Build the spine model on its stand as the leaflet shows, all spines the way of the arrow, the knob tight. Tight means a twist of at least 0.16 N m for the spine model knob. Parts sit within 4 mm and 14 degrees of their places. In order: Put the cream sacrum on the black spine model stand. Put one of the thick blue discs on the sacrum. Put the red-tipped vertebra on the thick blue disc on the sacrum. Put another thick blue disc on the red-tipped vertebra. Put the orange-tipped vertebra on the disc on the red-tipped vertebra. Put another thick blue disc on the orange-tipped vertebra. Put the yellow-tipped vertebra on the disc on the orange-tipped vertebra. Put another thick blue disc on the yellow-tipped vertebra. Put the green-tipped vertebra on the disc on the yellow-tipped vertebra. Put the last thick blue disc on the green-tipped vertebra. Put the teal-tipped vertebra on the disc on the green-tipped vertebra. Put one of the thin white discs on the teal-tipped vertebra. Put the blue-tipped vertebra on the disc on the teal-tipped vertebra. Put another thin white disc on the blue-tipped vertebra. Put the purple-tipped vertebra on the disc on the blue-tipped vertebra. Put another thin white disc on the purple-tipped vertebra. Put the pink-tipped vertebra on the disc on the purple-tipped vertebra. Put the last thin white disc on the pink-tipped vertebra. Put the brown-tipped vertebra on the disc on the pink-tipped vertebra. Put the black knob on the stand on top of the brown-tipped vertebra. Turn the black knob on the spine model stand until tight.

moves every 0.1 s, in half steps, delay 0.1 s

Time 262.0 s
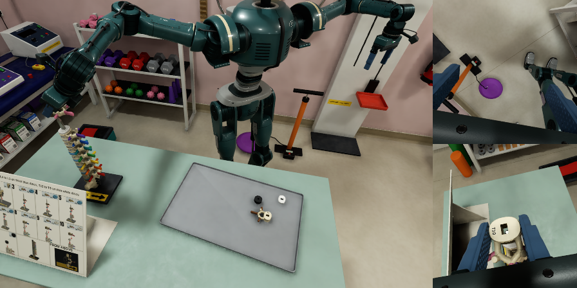C545 R378612395430570514520500598037e428567461 L683623503500600500413500451110e662578574

R500524500
R500526500
R500528500
R500536500e497514497
R502542499
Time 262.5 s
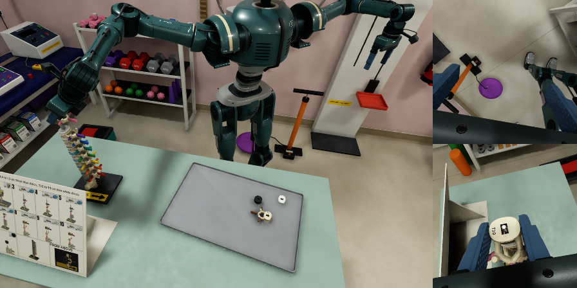C545 R378619395430570514520500598037e427569460 L683623503500600500413500451110e662578574

R502540499
R500530500
R500516500
hold
hold
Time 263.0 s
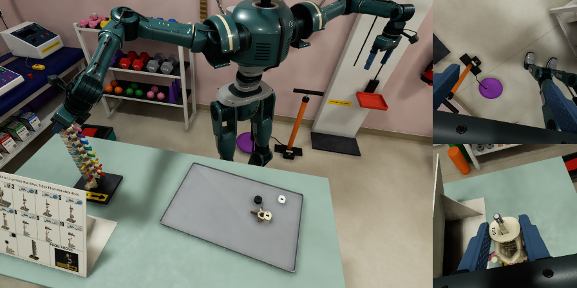C545 R378627395430570514520500598037e427570459 L684623503500600500413500451110e662578574

hold
R500502500500500500514
hold
hold
hold
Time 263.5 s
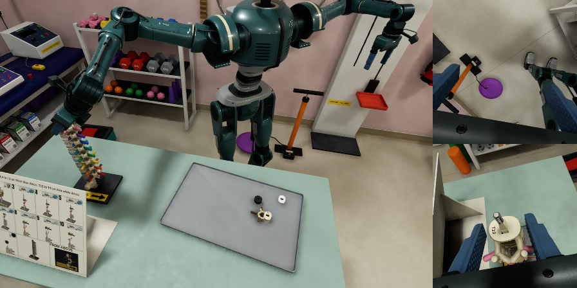C545 R378627395430570514520500598051e427570459 L683623503500600500413500451110e662578574

R506490500
R519474499
R537454500
R554434499500502500500
R570444490500494500500
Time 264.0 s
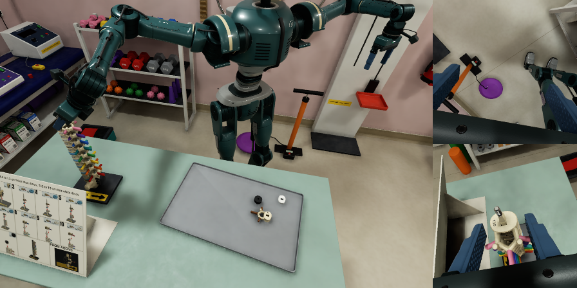C545 R385618395430570514520501598051e427568461 L683623503500600500413500451110e662578574

R584478477502482499500
R594512467501468497500
R601534462500460496500e498512494
R603544461498456496500
R605550460500454496500
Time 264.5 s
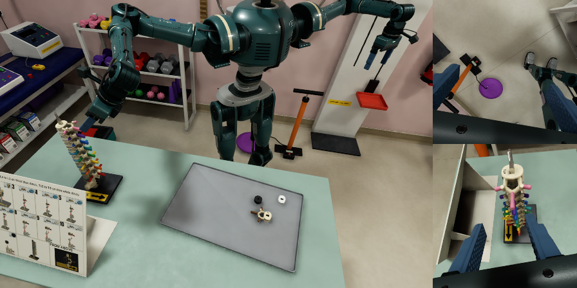C545 R410620386430571494492500600051e427569460 L683623503500600500413500451110e662578574

R607550459501454497500
R607548461501454497500
R609546465501452497500
R610546467501450497500
R608546467501448497500
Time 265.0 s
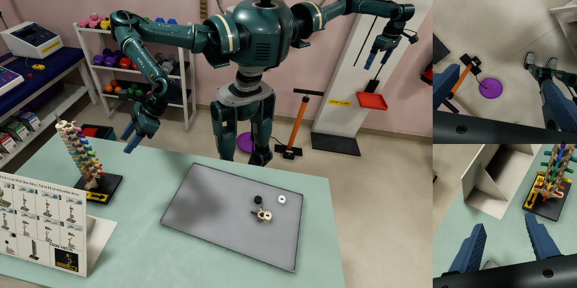C545 R438633376440573466451500587051e428572452 L683623503500600500413500451110e662578574

R610548468501448497500
R612546472501448497500
R614546476501446497500
R615546479502446499500
R614548482502446499500
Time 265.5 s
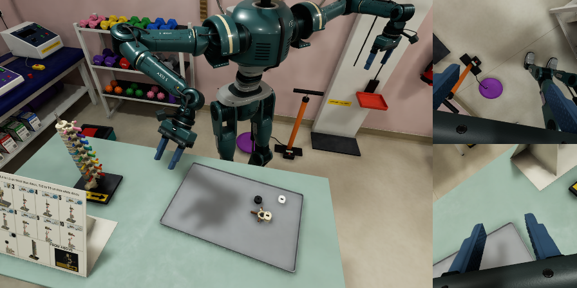C545 R465644369461574445419500558051e430577443 L683623503500600500413500451110e662578574

R615548484499446498500
R617548489499444498500
R617548494500442500500
R618548496500442500500
R617548498500442500500
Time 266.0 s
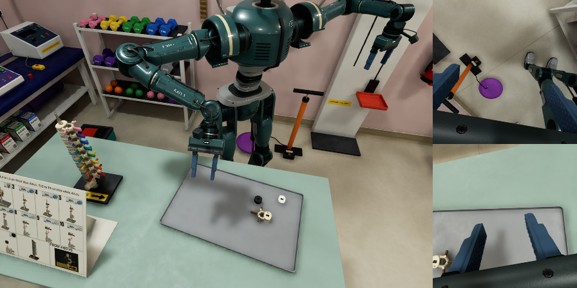C545 R499658365495574433400499506051e436591429 L683623503500600500413500451110e662578574

R616548503499444498500
R614550508499444498500e533544464
R614550513497444499500
R612548513497444499500
R613552520499444498500
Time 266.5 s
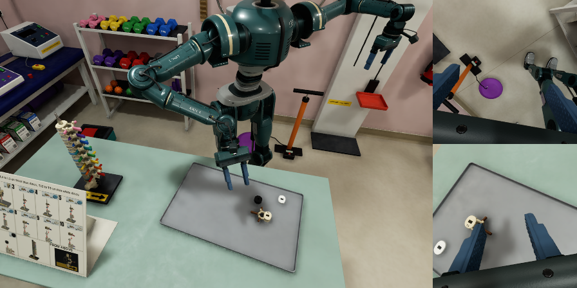C545 R526670367526574438408499461051e443601421 L683623503500600500413500451110e662578574

R612550522499446498500
R609552527497446497500
R606552529497448497500
R605554532498448496500
R598548530498452496500
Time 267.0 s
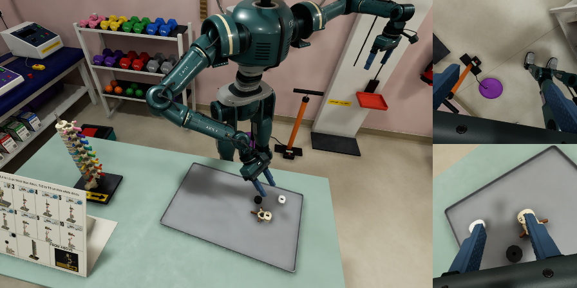C545 R558686374556572459441499419051e460616411 L683623503500600500413500451110e662578574

R582542528499460498500
R561532522499470498500
R541522515499478498500
R524514510500488500500
hold
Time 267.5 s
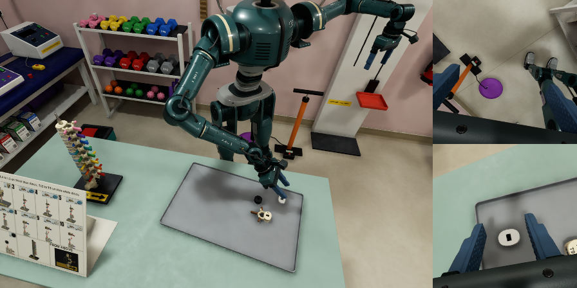C545 R573693379565571474464499407051e472619406 L683623503500600500413500451110e662578574

hold
hold
hold
R500516500
R500532500
R501542502
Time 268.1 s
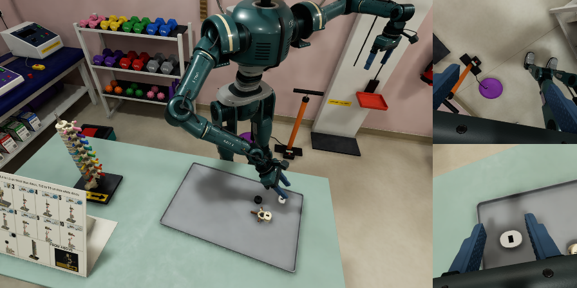C545 R573696379565571474464499407051e473621406 L683623503500600500413500451110e662578574

R500540500
R500538500
R500534500
R500532500
R500526500
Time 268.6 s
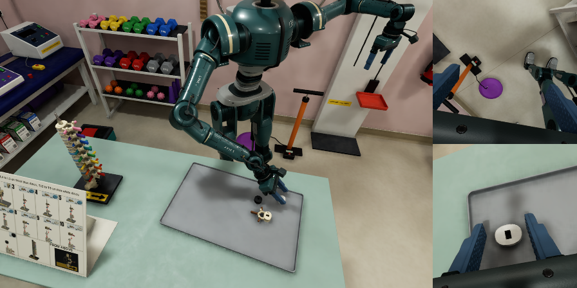C545 R573706379565571474464499407051e476626408 L683623503500600500413500451110e662578574

R498516501
hold
hold
R500500500500500500495
hold
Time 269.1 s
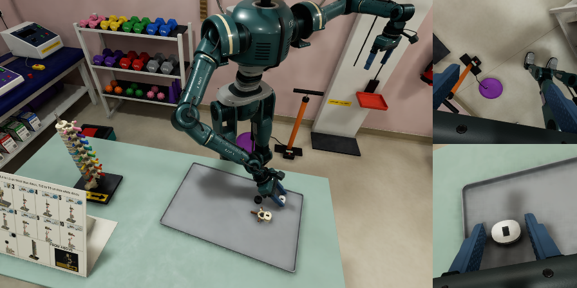C545 R573709379565571474464499407050e477627408 L683623503500600500413500451110e662578574

R500500500500500500495
hold
R500500500500500500495
hold
R500500500500500500495
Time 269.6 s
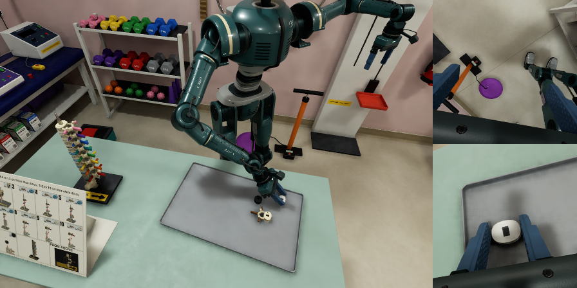C545 R573709379565571474464499407037e477627408 L683623503500600500413500451110e662578574

hold
R500498500500500500495
R500482500
R500464500
R496446502
R489438505
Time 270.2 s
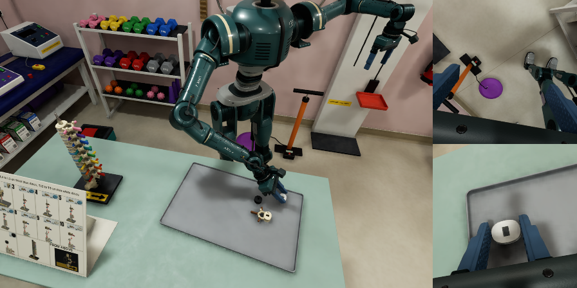C545 R573704379565571474464499407037e476625408 L683623503500600500413500451110e662578574

R473432509
R461434515
R453436518
R453440518
R461450515
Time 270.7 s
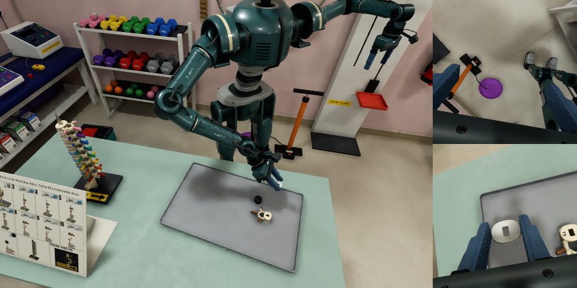C545 R563685383565571474464499407037e461611409 L683623503500600500413500451110e662578574

R472464512
R485482506
R496494502
hold
hold
R499500498
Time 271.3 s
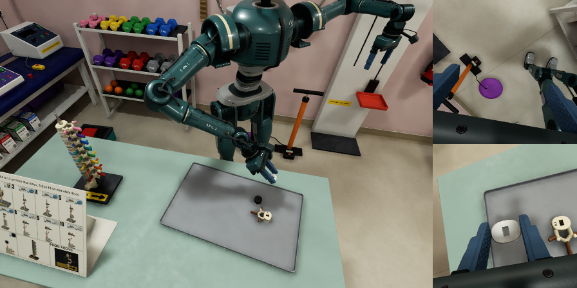C545 R559680385565571474464499407037e457607410 L683623503500600500413500451110e662578574

R495500493500504500500
R480500478500510500500
R461502458500520500500
R440500436500530500500
R420496423500540500500
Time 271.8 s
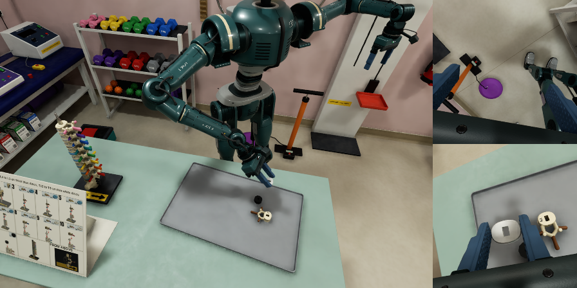C545 R552680377561571466452499412037e454606413 L683623503500600500413500451110e662578574

R398492413500548500500
R375486405500556500500
R346476398500568500500
R303462394500582500500
R261442402498598501500
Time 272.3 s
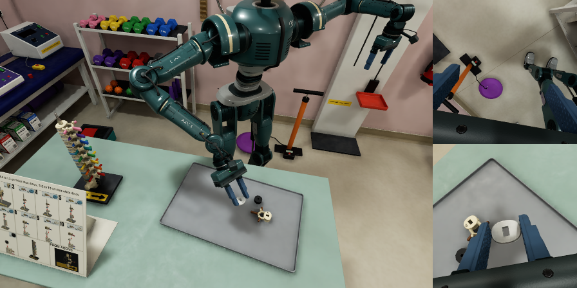C545 R520676355539571441417500445037e445601420 L683623503500600500413500451110e662578574

R226420423498612501500
R211400459498618501500e452430570
R204382499500624500500e457438579
R228376539500620500500
R259376572503612501500
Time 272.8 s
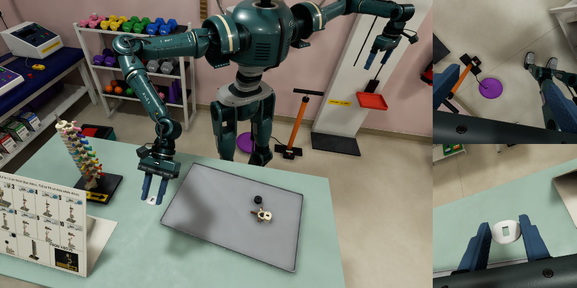C545 R441647346463570439415501553037e430581442 L683623503500600500413500451110e662578574

R301384593503600501500
R336392604502590499500
R366400609500582500500
R392408609503574501500e494484537
R415418601503564501500
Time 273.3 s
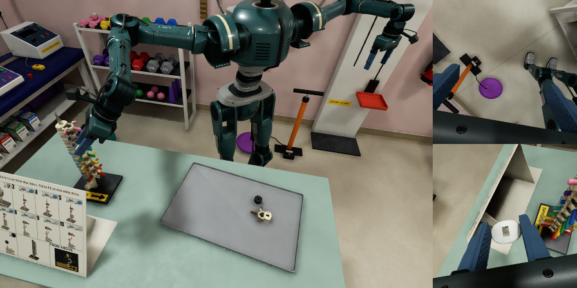C545 R399619373431570484478501598037e427573456 L683623503500600500413500451110e662578574

R433428593502556499500
R452442581502546499500
R469456565502536499500
R479470544502524499500
R490484522502512499500
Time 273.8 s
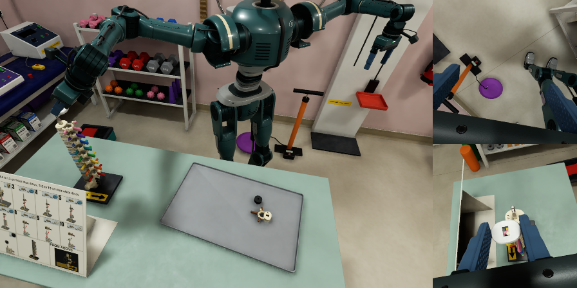C545 R387604393430571511517501599037e427569461 L683623503500600500413500451110e662578574

R497496508
R501500502501502502500
hold
hold
R486510502
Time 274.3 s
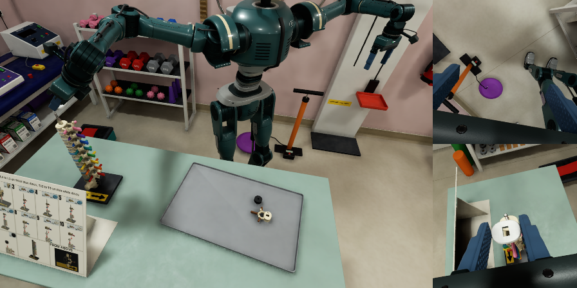C545 R387604394430570514519500598037e427569461 L683623503500600500413500451110e662578574

R469518504
R457522507
R460522508
R475520506
R488516503
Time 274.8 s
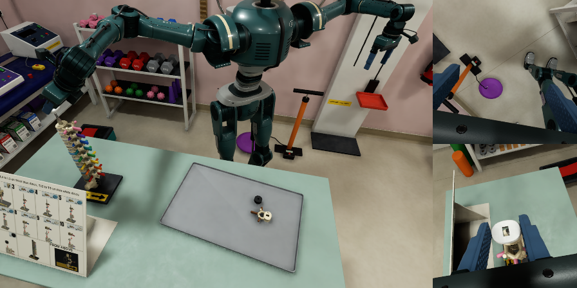C545 R378609395430570514519500598037e427570462 L683623503500600500413500451110e662578574

R497514499
R500514500
R500516500
R500520500
R502524499
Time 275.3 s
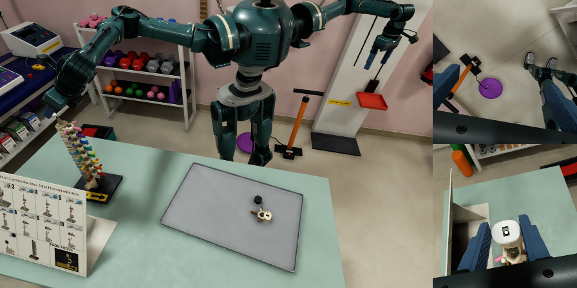C545 R378613395430570514519500598037e427570462 L683623503500600500413500451110e662578574

R502526499
R500528500
R500528500
R500526500
R500522500
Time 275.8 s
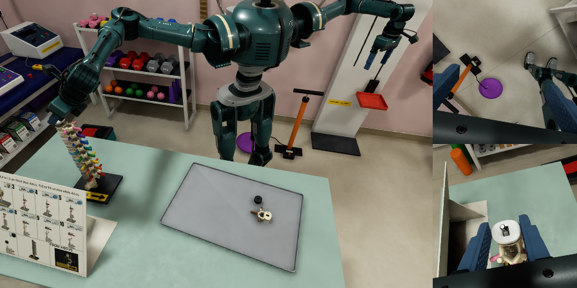C545 R378620395430570513519500598037e426571461 L683623503500600500413500451110e662578574

R500514500
hold
hold
R500502500499500498515
hold
hold
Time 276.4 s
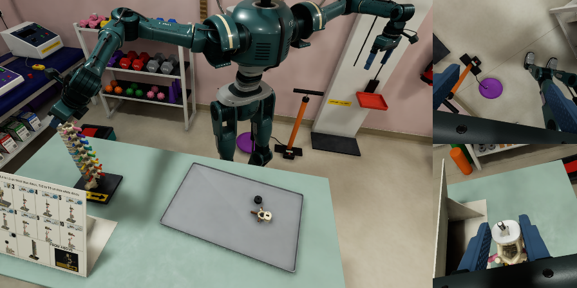C545 R378622395431571513519500598041e426571461 L684623503500600500413500451110e662578574

R500500500
hold
hold
R506490500
R517476499501502502500
R535456500
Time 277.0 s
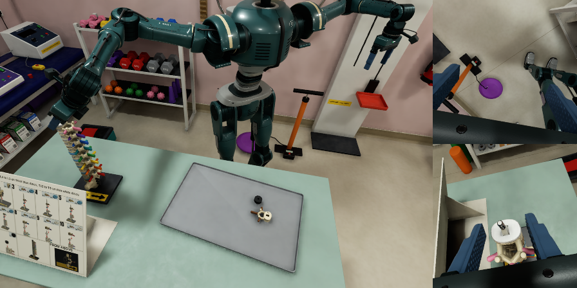C545 R379621395431571513519500598052e427571462 L683623503500600500413500451110e662578574

R550436500
R560442494500492500500e499496509
R566470481500478500500
R569506469501462497500
R572530461501450497500
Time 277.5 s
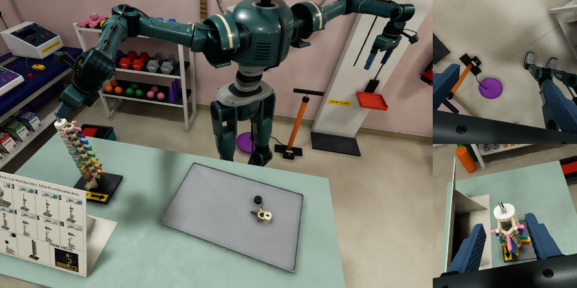C545 R394610393429570506509501600052e427569464 L683623503500600500413500451110e662578574

R576544459501444497500
R579548462499442498500
R585552464499440498500
R587554465499442498500e498506512
R591556468500442500500e498510505
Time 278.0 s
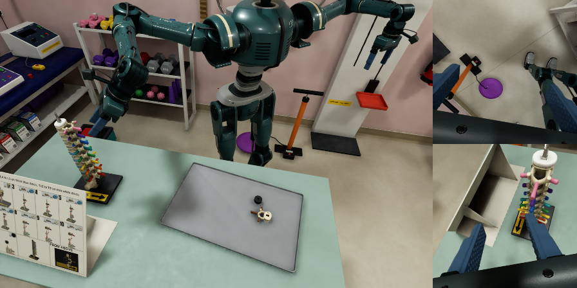C545 R414622382436571471459500591052e426570468 L683623503500600500413500451110e662578574

R594558471500442500500e498508501
R598558476500442500500e500504494
R602560479498442501500e499508487
R602560480498444501500e497510482
R603562482498444501500e499514472
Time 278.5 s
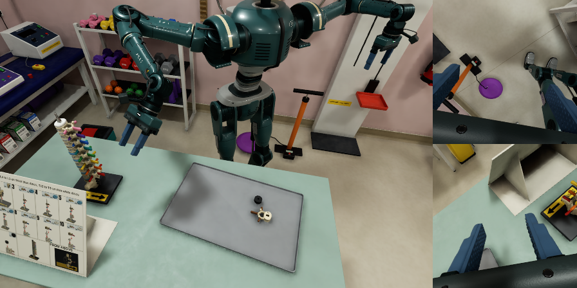C545 R437636375455570445422499562052e426571467 L683623503500600500413500451110e662578574

R604562484497444499500e502516464
R605562486497446499500e502520458
R606558488498448501500e503524451
R608558489498448501500e507532445
R606558490497450499500
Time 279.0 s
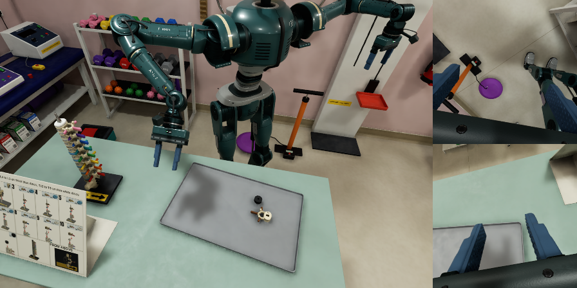C545 R467653371490569428401499512052e427578453 L683623503500600500413500451110e662578574

R606556490499450498500
R607556492499450498500
R607554492500452500500
R608554493500452500500
R609552491499452498500
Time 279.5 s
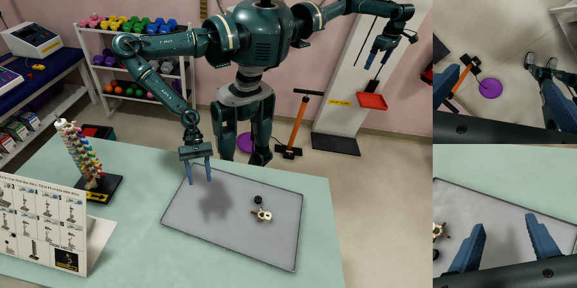C545 R493667368520568430404499472052e431586439 L683623503500600500413500451110e662578574

R609552491499452498500
R608548489500452500500
R608546489501454502500
R610544488501454502500e563540434
R609546486503454501500e574526429
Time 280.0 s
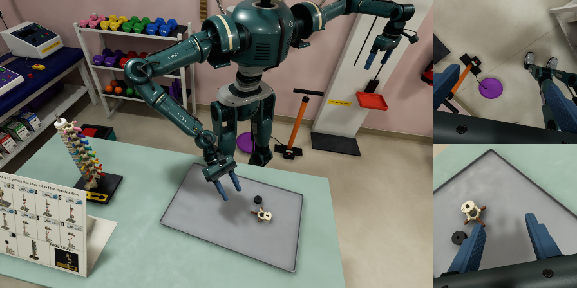C545 R525682365550569447428499431052e445600418 L683623503500600500413500451110e662578574

R607542485503454501500e588512426
R598538485501458502500e596502429
R585530486501464502500
R564522488502472504500
R544514490501482502500
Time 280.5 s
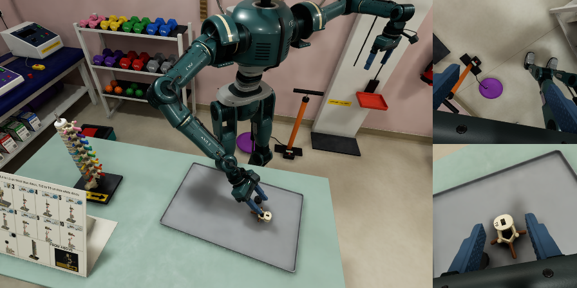C545 R550692360565570470458500409052e469601401 L684623503500600500413500451110e662578574

R524510494501490502500
hold
R502500499
hold
hold
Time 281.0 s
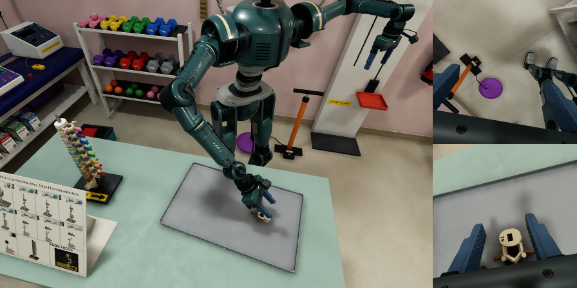C545 R555693359566571474464500407052e474600399 L683623503500600500413500451110e662578574

R500516500
R500532500
R499540503
R500538500
R500538500
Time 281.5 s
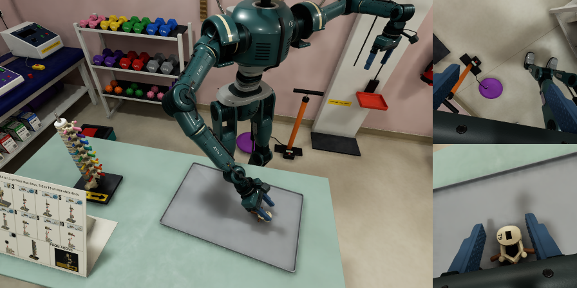C545 R555701359566571475464500407052e475607400 L683623503500600500413500451110e662578574

R500534500
R500530500
R500526500
R498516501
hold
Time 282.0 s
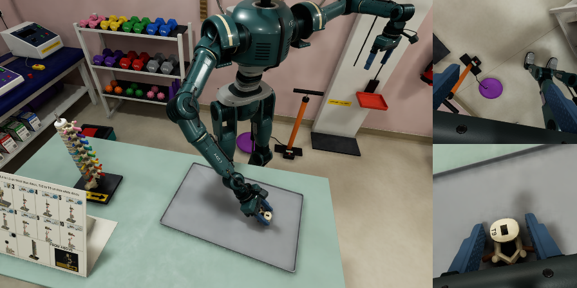C545 R555708359566571475464500407052e477613401 L683623503500600500413500451110e662578574

hold
R500500500500500500493
hold
hold
R500500500500500500493
